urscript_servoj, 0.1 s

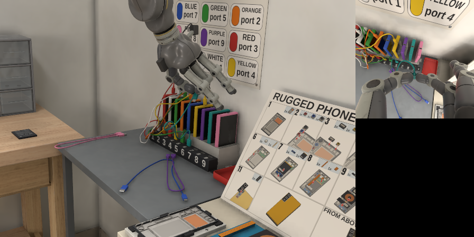R joints 41 36 17 114 64 -5 7, 646 -267 233, 53 -17 -83, -19 -98 9, 4, tips 0 -15 158, 30 95 176, 0 12 160, -30 94 176. Torso joints 917. Base. Camera -263 -810 473, 80 53 -29, 56 -83 4
servoj([0.7124, 0.6274, 0.3000, 1.9883, 1.1139, -0.0833, 0.1225])
rq_move(248)
set_thumb([0.000, -0.015, 0.158])
set_index([0.030, 0.095, 0.176])
set_middle([0.000, 0.012, 0.160])
set_ring([-0.030, 0.094, 0.176])
set_torso([0.917])
set_base([0.000, 0.000, 0.0000])

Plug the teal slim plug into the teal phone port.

servoj([0.8735, 0.6698, 0.4999, 2.0031, 0.9560, -0.2162, 0.2864])
rq_move(255)
set_thumb([0.000, -0.004, 0.150])
set_middle([0.000, -0.006, 0.150])
set_ring([-0.030, 0.095, 0.176])
set_base([0.000, 0.000, -0.0001])
